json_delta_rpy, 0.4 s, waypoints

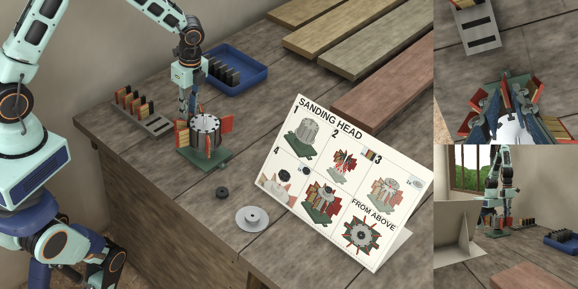R 437 -274 131, 0 3 -100, 97 -25 -1, 22. Base. Camera -578 -928 1105, 65 35 -68, 50 -87 3

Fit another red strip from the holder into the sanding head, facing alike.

{"arm": {"position": {"x": 0.8, "y": 6.2, "z": 44.7}, "rotation": {"roll": -0.3, "pitch": 0.4, "yaw": -9.6}, "grip": 0.19}}
